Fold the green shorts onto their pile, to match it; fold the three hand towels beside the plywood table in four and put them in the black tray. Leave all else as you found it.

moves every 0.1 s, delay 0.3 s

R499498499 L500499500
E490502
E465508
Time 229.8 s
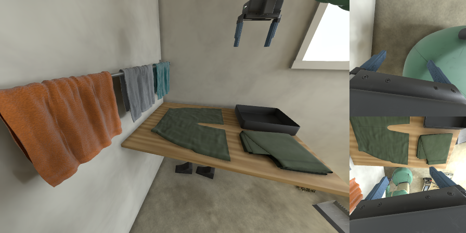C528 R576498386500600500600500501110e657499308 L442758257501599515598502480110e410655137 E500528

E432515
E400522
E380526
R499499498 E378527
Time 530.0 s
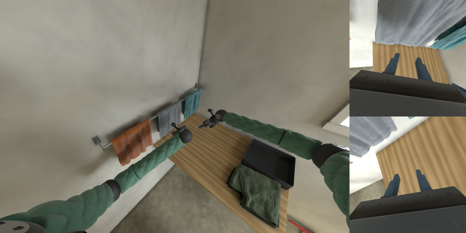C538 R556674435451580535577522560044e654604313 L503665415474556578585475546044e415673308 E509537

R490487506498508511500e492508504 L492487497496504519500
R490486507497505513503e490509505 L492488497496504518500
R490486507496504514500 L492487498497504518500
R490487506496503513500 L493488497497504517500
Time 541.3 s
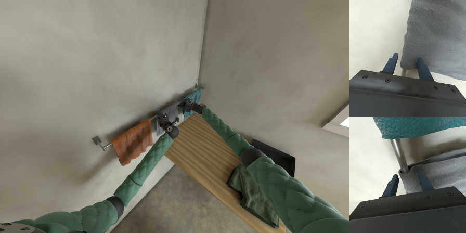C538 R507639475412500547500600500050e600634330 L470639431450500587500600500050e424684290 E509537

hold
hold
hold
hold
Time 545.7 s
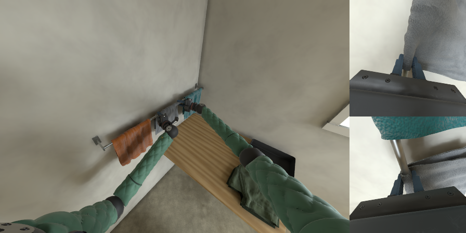C538 R506639476412500547500600500022e598634331 L469639432450500587500600500022e423684291 E509537

R502498497 L502499497
R503498496 L503499496
R505498495 L505499495
R506498494 L506499494
R507498494 L506499494
R507498495 L506499494
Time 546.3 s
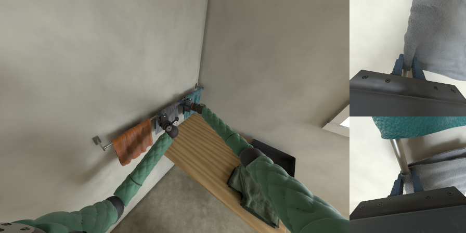C538 R506639475412500547500600500022e599634330 L470639431450500587500600500022e424684290 E509537

R506498495500500500497 L506499494
R505498495 L506499495500500500497
R505498496 L505499495
R506498495 L505499495
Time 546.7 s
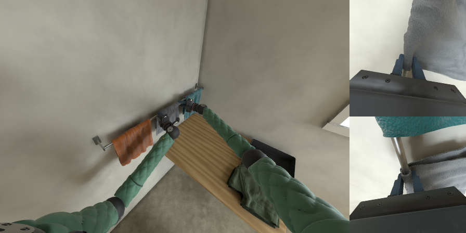C538 R508638474412500547500600500022e601635329 L471639430450500587500600500022e425684290 E509537

R507498495 L505499495
R507498495 L504498496500500500497
R506498495 L504498496
R505497495500500500497 L504498495500500500497e502498506
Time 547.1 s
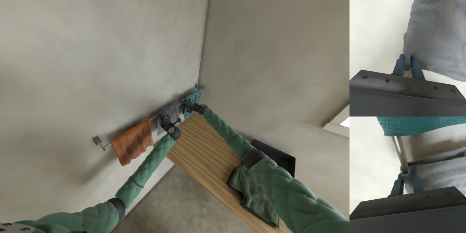C538 R510638473412500547500600500021e603636327 L473639428450500587500600501019e426685289 E509537

R504497495 L505498494
R505497494 L505497494500500500497
R506496492500500500497 L506496493
R507496492 L506496493500500500497
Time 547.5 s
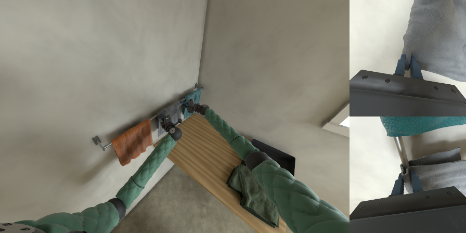C538 R512638471412500547500600500016e605636326 L475638427450500587500600500014e426685289 E509537

R505497495500500500497e499496503 L505497495
R501497497e495496506 L502498497500500500497
Re491498506
hold
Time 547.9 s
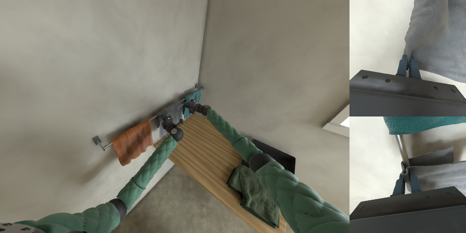C538 R514638469412500547500600500013e609636325 L477638425450500587500600500008e428685288 E509537

L499498499
hold
R501497498 L500498498500500500508
L499498498
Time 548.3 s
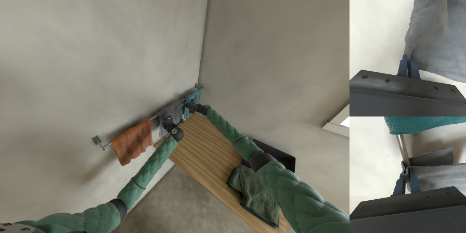C538 R514637469412500547500600500013e610636325 L477637425450500587500600500006e428685288 E509537

hold
L500498499
L500498499
hold
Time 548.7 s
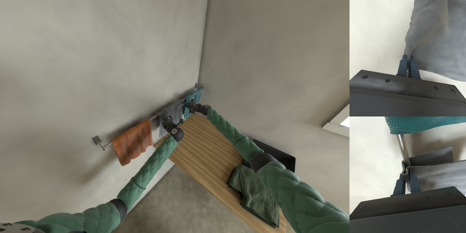C538 R514637469412500547500600500013e610636325 L477637424450500587500600500006e428685288 E509537

hold
hold
hold
hold
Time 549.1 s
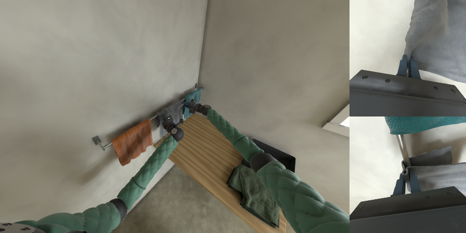C538 R514637469412500547500600500013e610636325 L477637425450500587500600500006e428685288 E509537

hold
hold
hold
hold
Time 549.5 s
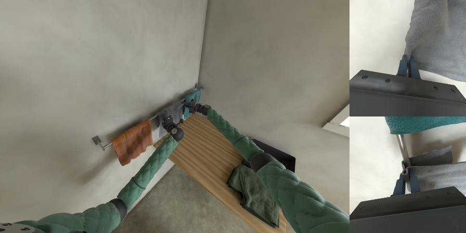C538 R514637469412500547500600500013e610636325 L477637425450500587500600500006e428685288 E509537

hold
hold
hold
hold
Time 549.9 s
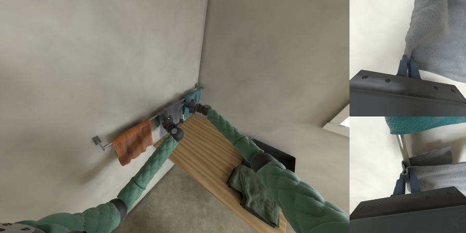C538 R514637469412500547500600500013e610636325 L477637425450500587500600500006e428685288 E509537

hold
hold
hold
hold
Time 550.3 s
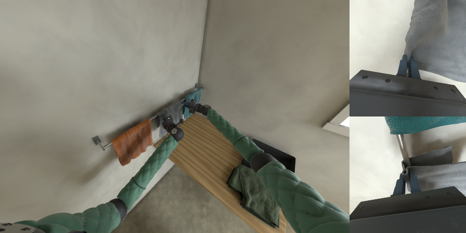C538 R514637469412500547500600500013e610636325 L477637425450500587500600500006e428685288 E509537

hold
hold
hold
hold
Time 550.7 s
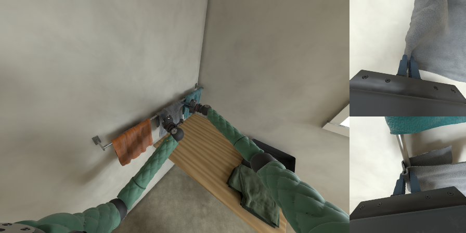C538 R514637469412500547500600500013e610636325 L477637425450500587500600500006e428685288 E509537

R501492498500501499493 L500493498500500500490
R502487497499501499493 L501487497499500499500
R504482496499500498493 L502483496499500498500
R503481496498499498500 L503481496499500498500
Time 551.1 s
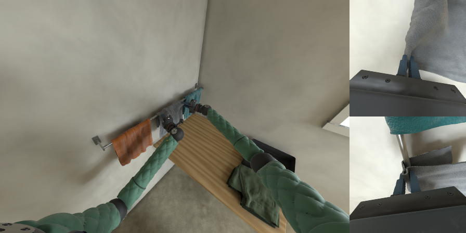C538 R515636469412500547500600500013e611635324 L477636424450500587500600500005e428685288 E509537

R503479496498500498500 L503480495498500498500
R503478496498500497500 L503479495498500497500
R504477496498500497500e509478509 L503478495498500497500
R504475496498500497490 L503475495498500497500
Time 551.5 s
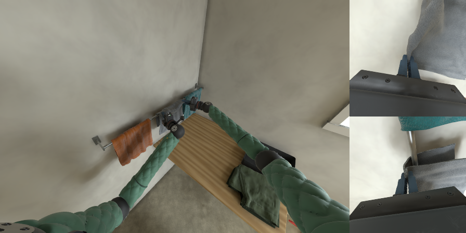C538 R516630468412503547502600497006e615632325 L478630423450503587503600498005e430685290 E509537

R504474496497500497500 L503474495497500497500
R503472495497500497500 L503472495497500497500
R504468496497500496500 L502470495497500497500e516491520
R503466495497499496500 L503466495497500496500e518489522
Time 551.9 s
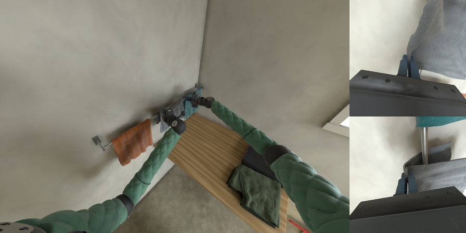C538 R518620467412509547507600494005e623621327 L480620422451509587507600494005e437683294 E509537

R503462496497500495500 L502462495497500496500e521487524
R503460495496500495500 L502460495497500495500e524486525
R504458495496500495500 L503460494496500495500
R503460495496499496500 L503461494496499496500
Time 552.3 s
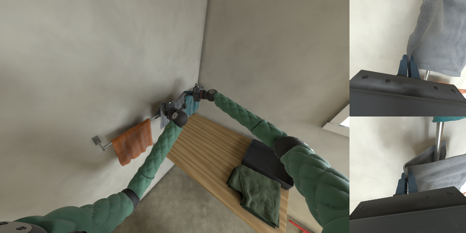C538 R519609465413515546511599490005e629611329 L481609420451514586512599490005e441681299 E509537

R504465495496500496500e502467509 L503465494497499496500
R504468494496500495500 L503469494497500495500
R505476493496500495500 L504478492496500495500
R506487491496500495500 L505487490496500495500
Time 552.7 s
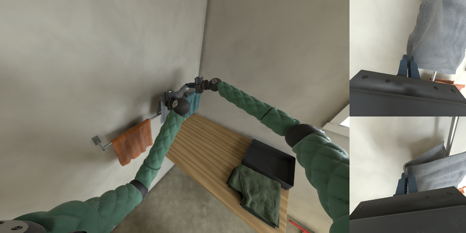C538 R522591464414523545518597484005e636591332 L483591418452522585518597485005e453674311 E509537

R509499488496500495500 L508500486496500495500
R510510483496500494500 L510511482495500495500
R512522477495500494500 L512522477495500495500
R514529474495500494500e513503489 L513529474495500494500
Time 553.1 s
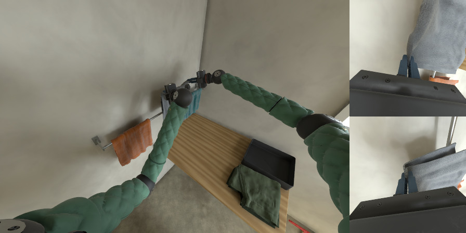C538 R525586460416532544525595479005e641581331 L486586414454530584525595479005e462671314 E509537

R512534474495500494500e511505490 L512534474495500494500
R508535477495499494500e507505493 L508535477495499494500
R503534483496499495500 L503534484496499495500
R499532489496500496500 L499533489497500496500
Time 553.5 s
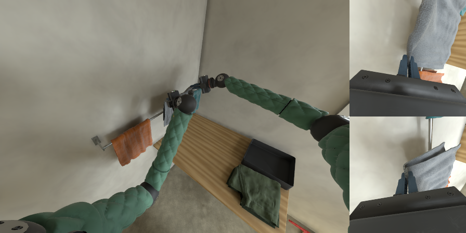C538 R531598451419541542532591473005e649579325 L492598405457539581532591473005e467677303 E509537

R497531492497500496500 L497531492497500496500
R497530493498500496500 L497531492497500497500
R498530492498500497500e494511503 L498530492497500497500e492509481
R498530492497500497500 L498530492498500497500e490508481
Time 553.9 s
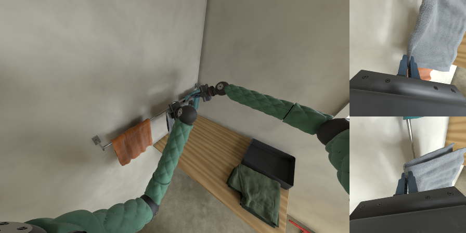C538 R532610446421547539537588469005e651580323 L493610400459545579537588469005e467682294 E509537

R498529493497500497500 L497529493498500497500e493508481
R497530493498500497500 L497530493497500497500
R497530494498501497500 L497530494497500497500
R497529495498501497500 L497530495498500497500
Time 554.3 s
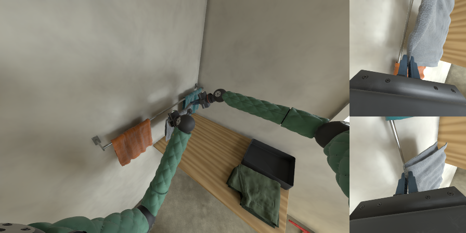C538 R531626443423552537541585466005e651584323 L493626397461550577541585466005e463687281 E509537

R497529495498500497500 L497530495498500498500
R496528494498500497500e490513505 L497529495498500498500
R497527495498500497500e490512505 L497528495498501497500
R497527495498500497500e490514504 L497528495498501497500
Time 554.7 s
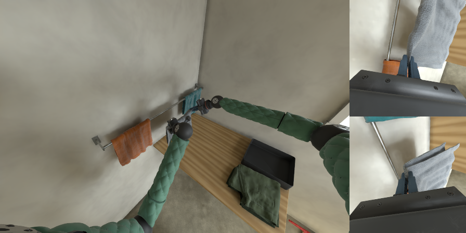C538 R531637442425555536543583464005e650588323 L492637395463553576544582464005e461690274 E509537

R497526496498500498500e490515503 L498526496498500498500
R498524496498500498500e490515503 L498524497498500498500
R499523496498500498500e490514504 L498524497498500498500
R498523497499500498500e489513505 L498523497499500498500
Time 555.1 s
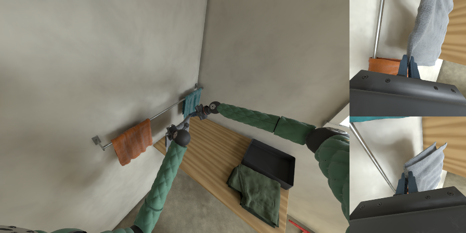C538 R530651440427559534546580461005e647593324 L491651394465556575546580461005e457693264 E509537

R497521497499500498500 L498521497499500498500
R497520497498500498500 L498520497499500498500
R498517497498500498500 L498518497499500498500
R498514498 L498515498499500498500
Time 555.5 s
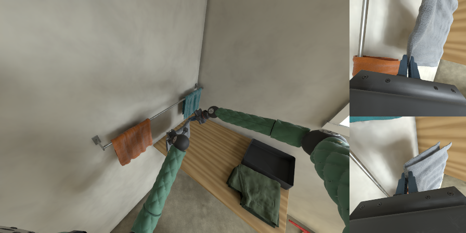C538 R530662439428561533548578460005e645596324 L491662393466559573548578460005e455694258 E509537

R499507498 L498508498499500499500
R499501499
L499499499
hold
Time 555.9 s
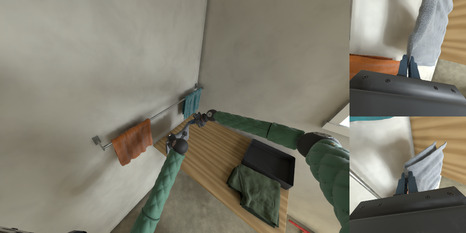C538 R530668439429563532549577459005e644599324 L491668393467560573549577459005e454694255 E509537

L499499499
hold
hold
R498498499 L499499499
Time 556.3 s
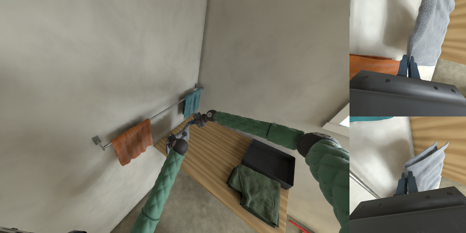C538 R530668439429562532549577459005e643600324 L491668393467560573549577459005e454694255 E509537

hold
hold
hold
hold
hold
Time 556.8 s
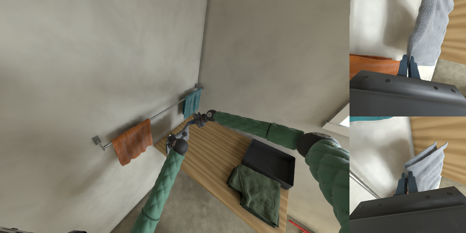C538 R529668439429563532549577459005e643600324 L491668393467560573549577459005e454694255 E509537

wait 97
R500505498500500499500 L499506497
R501512497499500498500 L499512495499500499500
R502517495 L500517494
R503518495e494511500 L501518493499500498500
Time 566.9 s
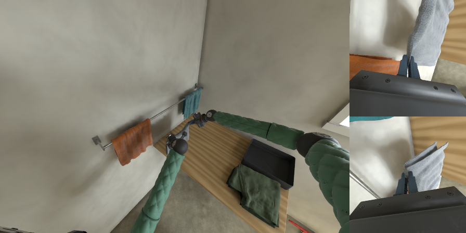C538 R530669439429563532549577459005e643600324 L491669392467560573549577459005e454694254 E509537

R505519493499500498500e495511499 L503519491499500498500
R507518492e496512498 L505519490499500498500
R509518490499500498500e498512496 L508518489
R511517489e500512494 L510517488499500499500
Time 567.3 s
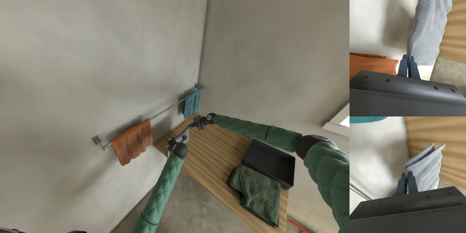C538 R531676437430564532550576458005e643602324 L491676390468562572550576458005e453695251 E509537

R515515486499501499500e504511491 L514516485
R518514483e508510488 L518514483499500498500
R520513480499500499500e510509487 L521513480
R522514479e511509485 L522514479499500499500
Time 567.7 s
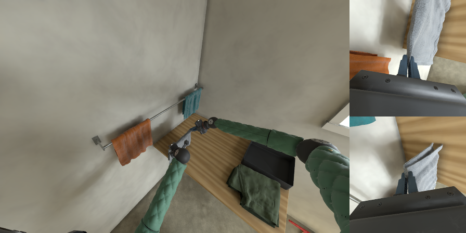C538 R536684434431565531551574457005e645606321 L496684386468563571551575457005e453695245 E509537

R521515480499500499500 L521516480
R520518481499500499500 L519519482499500499500
R517521482 L518521483
R517522483499500499500 L517522483499500499500
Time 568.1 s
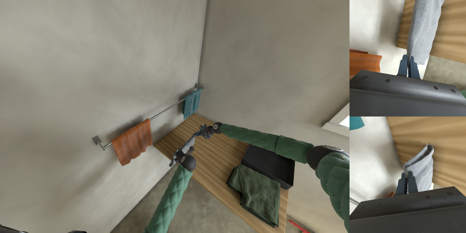C537 R545691426432566531552574456005e651608315 L505691378469564571552574457005e457695238 E509537

R517523483 L517524483
R517523484 L518524483
R517524484499500499500e502513489 L517524484499500499500
R516523484 L516523484e502500498
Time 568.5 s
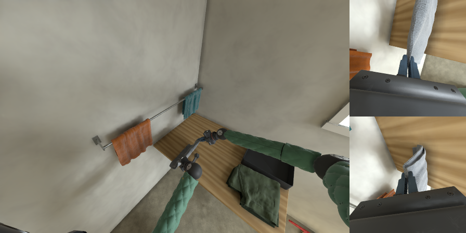C537 R554702418432567530552573456005e656613306 L514702371470564570552573456005e460694230 E509537

R516522484500500498500 L516522484499500498500e490502510
R516522484 L516522485e488502512
R516522485499500499500 L516522485e498501506
R515519486499500499500 L515521485
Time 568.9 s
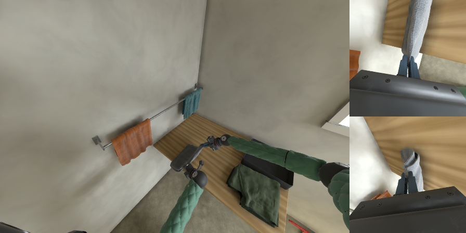C537 R561712412432568530553572455005e658618300 L521712364470565570553572456005e458694229 E509537

R516519485 L515520485499501499500
R515516486 L515517485
R514515485499500499500 L514515486499500499500
R513513486 L514513487
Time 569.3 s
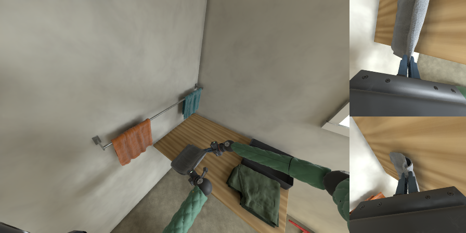C537 R569721406433568529554571455005e660622294 L528722359471566569554571455005e458694228 E509537

R512511488 L513511488e502501509
R512509489 L512509488500500499500e493502517
R511507489 L510508490e496501514
R510504491 L509506490
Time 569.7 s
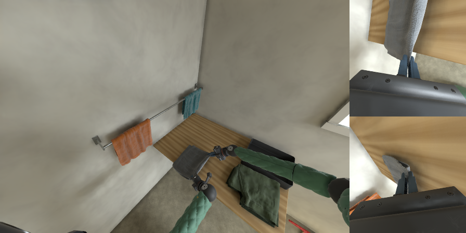C537 R574728401433569529554571455005e662625290 L535728354471566569554571455005e460694227 E509537

R505502494 L505503493
hold
R499498499
hold
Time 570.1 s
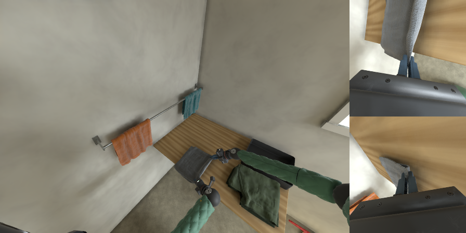C537 R579731398434569529554571455005e663626286 L539731350471566569554571455005e459694229 E509537

hold
hold
hold
hold
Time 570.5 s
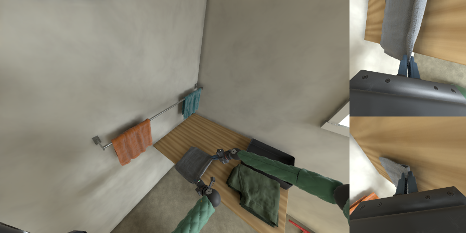C537 R579731398434569529554571455005e663626286 L539731350471566569554571455005e458694229 E509537

hold
R499499500500500500510 L500498499500500500510
R499499500500500500503 L500499499500500500503
R500498499500500499510 L499499499500500500510
L499499499
R500498498500500500516 L500498498500500500509
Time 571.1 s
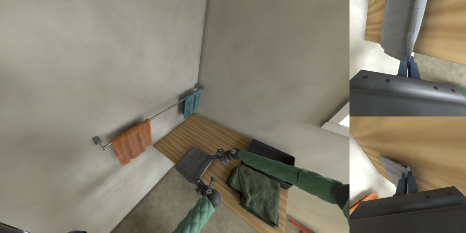C537 R579731398433569529554571455005e663626286 L539731350471566569554571455005e459694229 E509537

R501499496 L502498497
R505498494500500500506 L505498494500500499506
R510497490 L510498490
R515496486500500500504e508496490 L515496486500500500504e507500506
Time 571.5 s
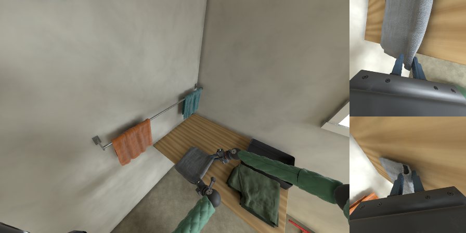C537 R579731398434569529554571455024e663626286 L539731350471566569554571455024e459694229 E509537

R519494482 L519494482e502501516
R517489484500500500504 L517491483500500500504e504501513
R512485488 L511486489
R505479493500500500505 L506479494500500500505
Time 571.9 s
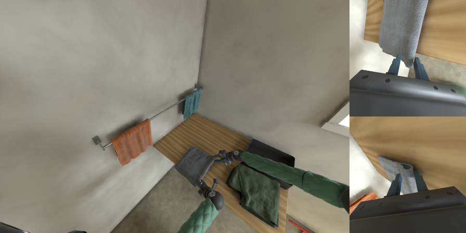C537 R585730393433569529554571455034e668623280 L544730345471566569554571455034e460694230 E509537

R502473496 L502473497e506499506
R500468498500500500505 L501469498500500500504e502500513
R500466498 L499467499e503500512
R499466499 L499467498500500500503e507500507
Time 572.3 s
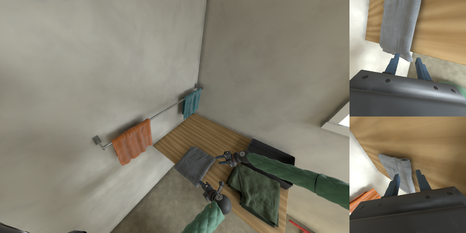C537 R589725389434569529554571454043e672619277 L549725341471566569554571455043e461694230 E509537

R499468499 L499469498
R499477499 L499477499
R499487499
R499496499500500500503 L499497500
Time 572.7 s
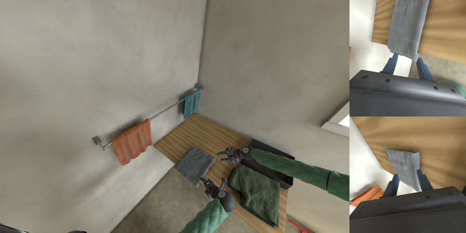C537 R590711389434569529554571454048e677611275 L549712341471566569554571454050e461694233 E509537

hold
hold
hold
hold
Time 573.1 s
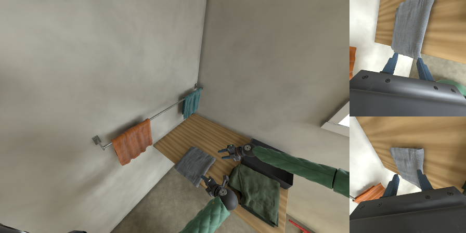C537 R590706389434569529554571454049e678608274 L549706341471566569554571454050e462694233 E509537

Le500500510
L499498499e493501522
Le489502531
Le490502530
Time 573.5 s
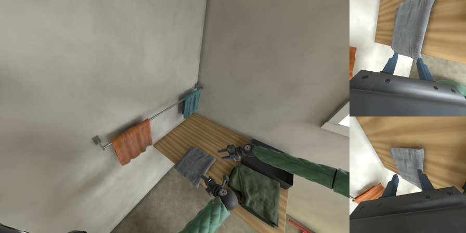C537 R590706389433569529554571454051e678608274 L549706341471566569554571454050e462694234 E509537

hold
hold
hold
hold
